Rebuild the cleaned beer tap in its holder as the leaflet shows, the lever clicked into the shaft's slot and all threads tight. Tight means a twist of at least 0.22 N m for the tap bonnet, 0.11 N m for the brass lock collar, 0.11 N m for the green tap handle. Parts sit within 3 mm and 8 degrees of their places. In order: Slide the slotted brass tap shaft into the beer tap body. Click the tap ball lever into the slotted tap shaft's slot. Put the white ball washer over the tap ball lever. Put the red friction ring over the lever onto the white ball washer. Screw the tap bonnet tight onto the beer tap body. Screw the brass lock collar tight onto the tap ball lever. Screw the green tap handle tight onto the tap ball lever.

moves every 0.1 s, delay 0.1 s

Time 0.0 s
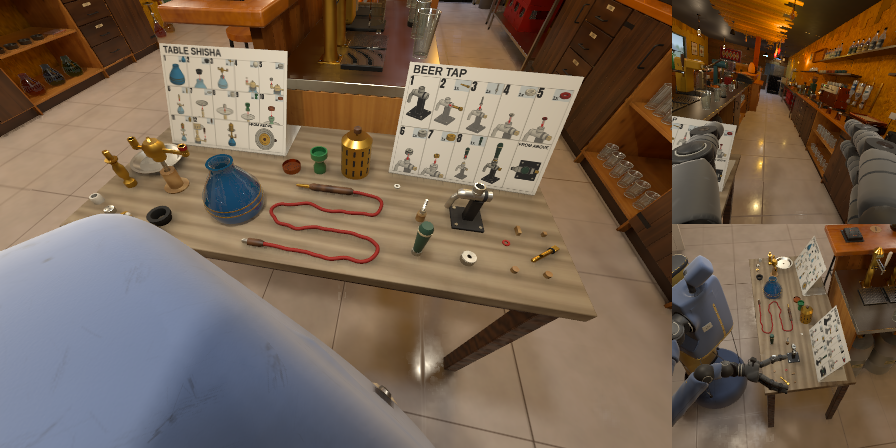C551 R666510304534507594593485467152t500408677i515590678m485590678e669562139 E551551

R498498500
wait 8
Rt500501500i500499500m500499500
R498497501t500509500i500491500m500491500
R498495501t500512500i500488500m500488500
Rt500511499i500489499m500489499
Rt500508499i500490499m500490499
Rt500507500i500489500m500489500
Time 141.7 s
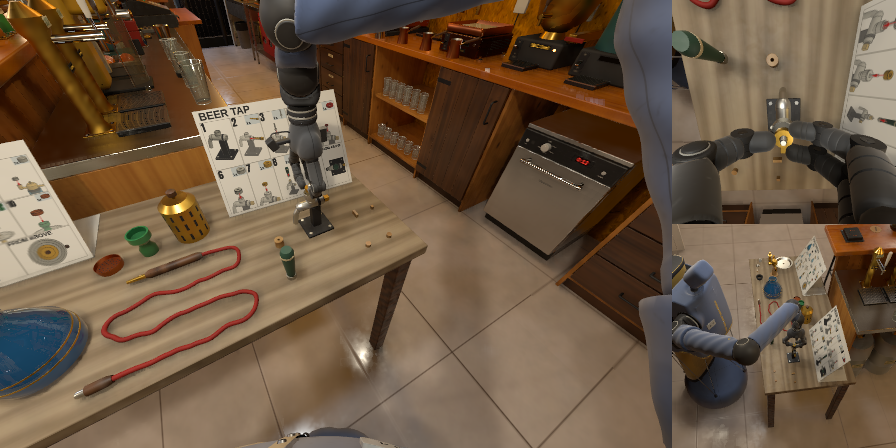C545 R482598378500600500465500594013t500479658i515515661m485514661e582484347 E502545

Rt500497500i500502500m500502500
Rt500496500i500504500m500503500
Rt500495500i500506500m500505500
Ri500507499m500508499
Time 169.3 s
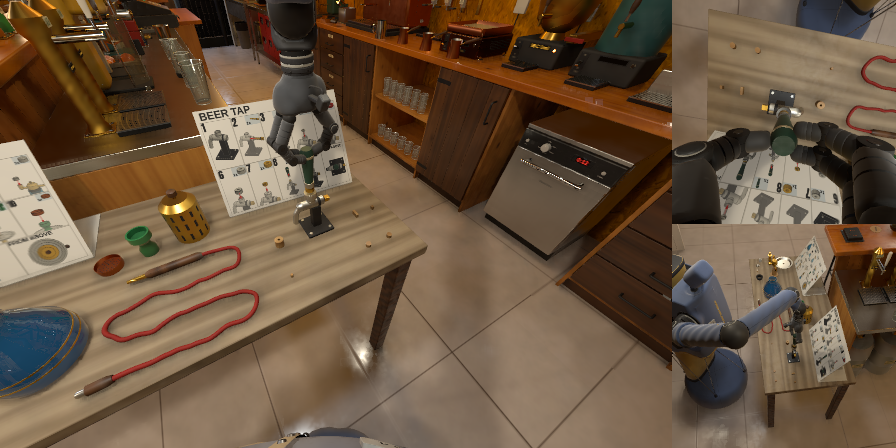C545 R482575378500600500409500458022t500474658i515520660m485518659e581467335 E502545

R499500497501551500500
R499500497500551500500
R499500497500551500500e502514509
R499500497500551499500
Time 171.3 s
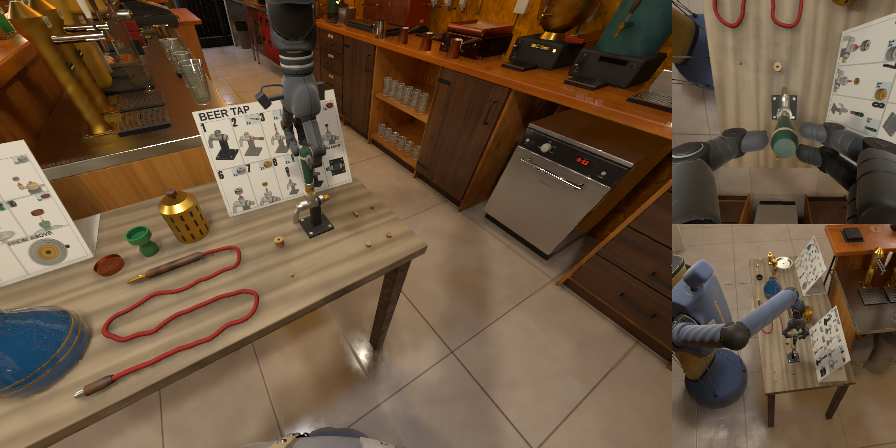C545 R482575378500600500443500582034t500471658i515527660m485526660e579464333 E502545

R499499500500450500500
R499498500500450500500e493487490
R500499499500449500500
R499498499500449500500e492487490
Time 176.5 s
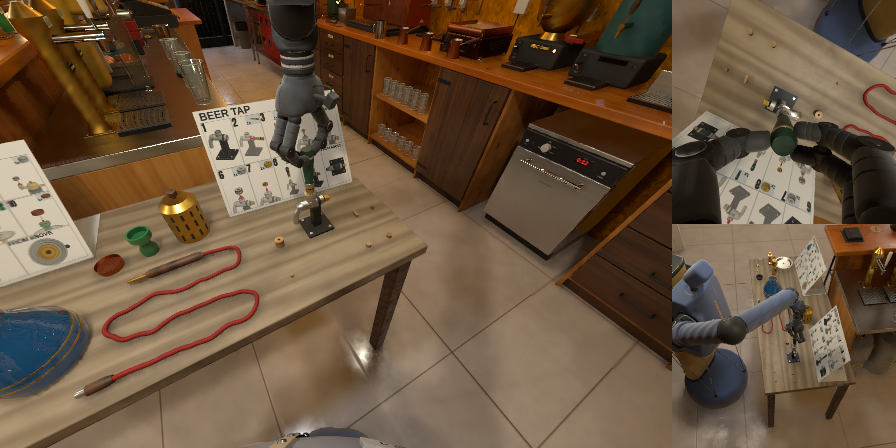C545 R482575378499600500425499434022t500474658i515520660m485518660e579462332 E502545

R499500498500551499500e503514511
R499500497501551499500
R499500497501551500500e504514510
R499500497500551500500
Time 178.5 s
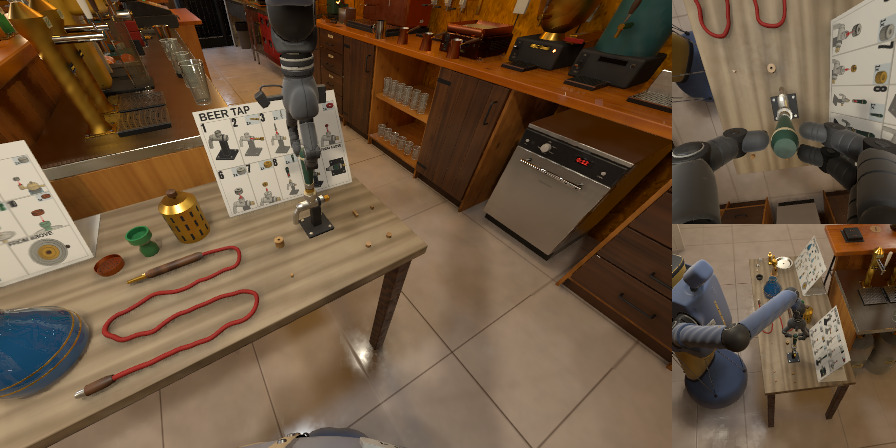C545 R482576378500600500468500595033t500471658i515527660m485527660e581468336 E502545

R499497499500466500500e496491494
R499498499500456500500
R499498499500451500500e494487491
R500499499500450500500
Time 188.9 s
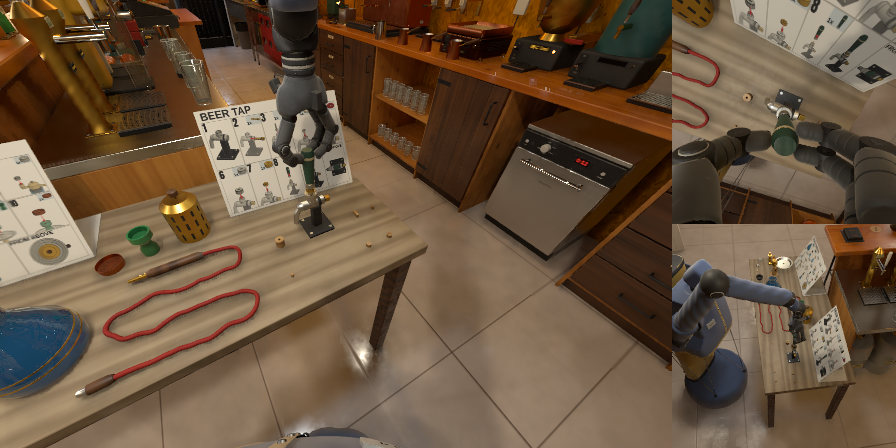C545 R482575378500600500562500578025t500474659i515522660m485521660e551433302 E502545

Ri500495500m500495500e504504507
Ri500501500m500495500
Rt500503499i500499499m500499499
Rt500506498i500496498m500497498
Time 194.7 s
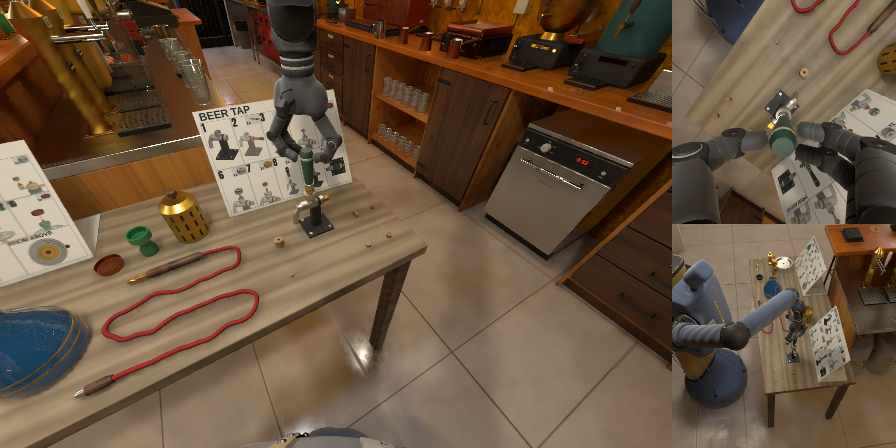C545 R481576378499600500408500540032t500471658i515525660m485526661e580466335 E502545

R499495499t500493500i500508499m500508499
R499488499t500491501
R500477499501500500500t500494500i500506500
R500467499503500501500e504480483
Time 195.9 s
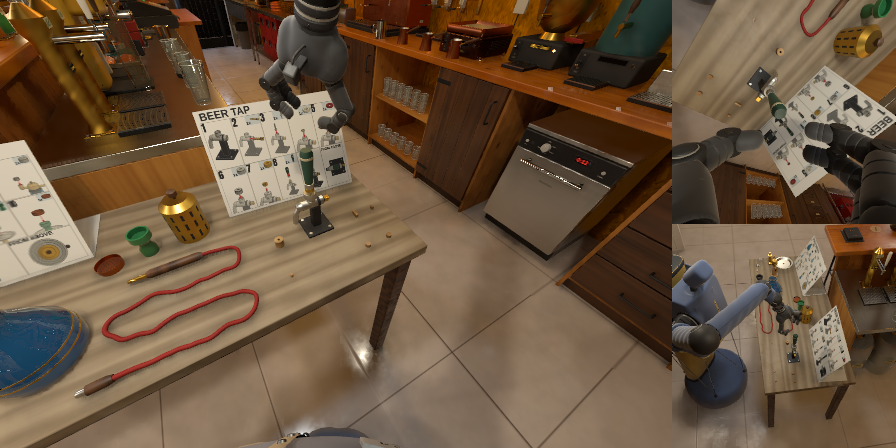C545 R486549370480588543412464532046t500465659i515533660m485534660e608453311 E502545

R511499472511500506500
R509500478507500503500
R504500488503500501500
R501500495
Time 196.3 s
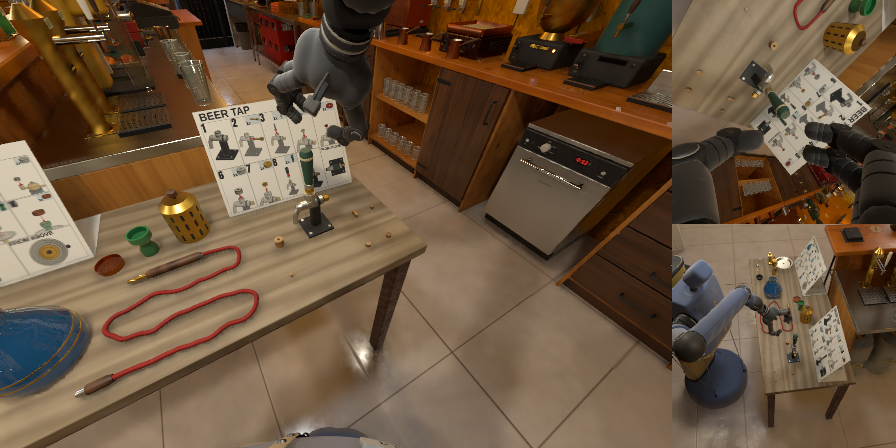C545 R490548361473579556415454525047t500465659i515533660m485534660e616453306 E502545

hold
hold
hold
hold
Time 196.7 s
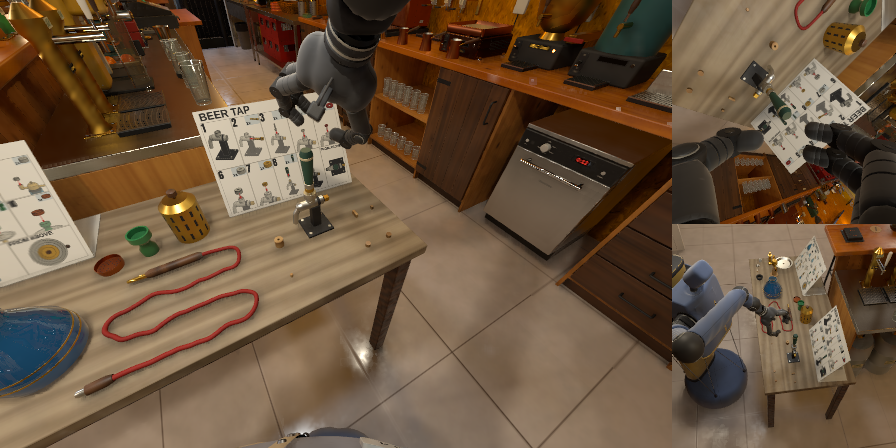C545 R490549360473579555415454525047t500465659i515533660m485534660e616453306 E502545

hold
hold
hold
hold
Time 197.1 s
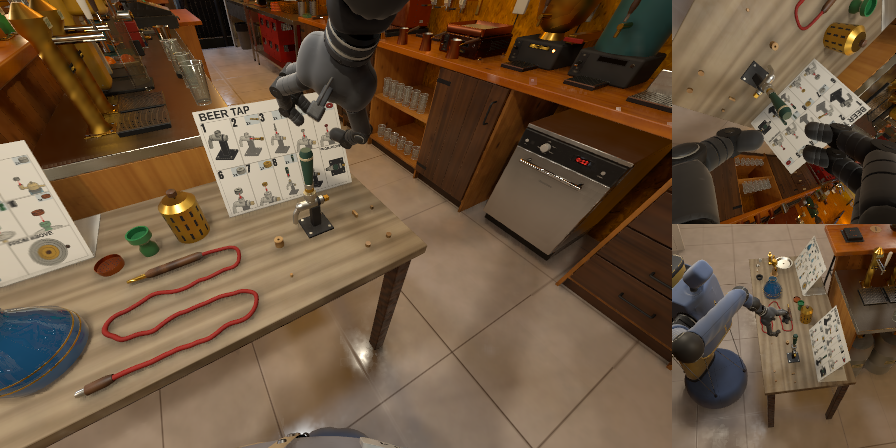C545 R490549360473579555415454525047t500465659i515533660m485534660e616453306 E502545

hold
hold
hold
hold
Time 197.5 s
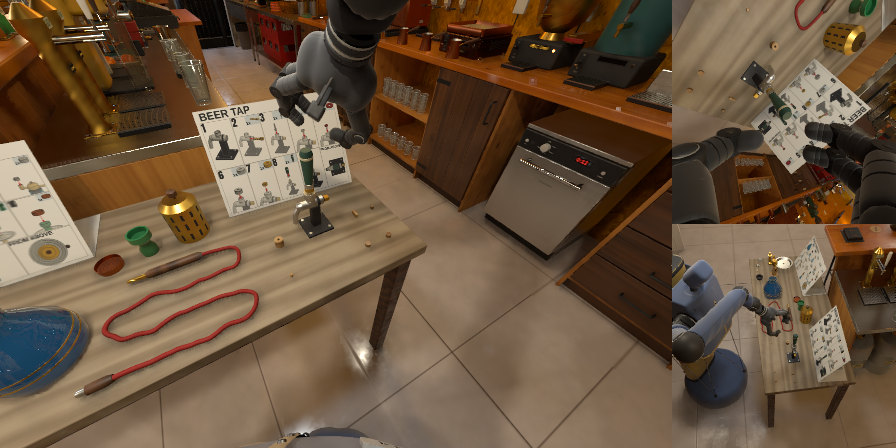C545 R490549360473579555415454525047t500465659i515533660m485534660e616453306 E502545

done
